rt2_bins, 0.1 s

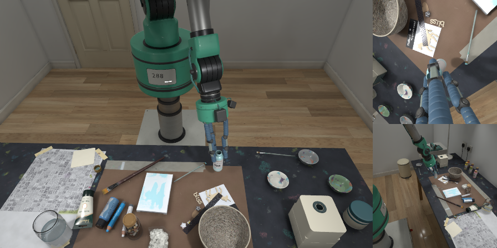R 659 257 119, 37 15 -92, -9 -98 -20, 34. Camera 1183 185 750, -73 -5 -68, -4 100 -2

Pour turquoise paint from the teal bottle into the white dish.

0 128 128 132 128 128 128 216
